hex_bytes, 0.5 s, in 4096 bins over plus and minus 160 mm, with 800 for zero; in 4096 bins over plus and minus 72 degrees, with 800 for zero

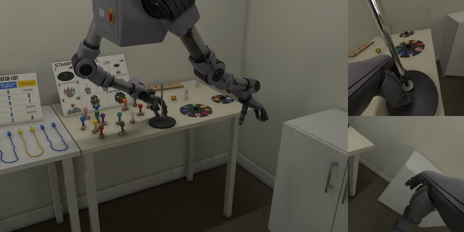R 371 718 1572, 0 100 0, 87 0 49, 96, tips 15 -12 123, 26 105 124, 5 106 125, -16 106 122, -40 102 103. L -57 765 1724, 31 93 -18, -49 0 -87, 33, tips 15 -23 124, 23 -71 126, 5 -71 125, -11 -40 66, -27 -37 59. Base. Camera 1608, 0 41 91, 100 -1 0

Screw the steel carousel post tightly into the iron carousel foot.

80080080080080080000080080080080080080080080080080080080080080080080D805805968804445A7E800800800800800800800800800800800800800800800800800800
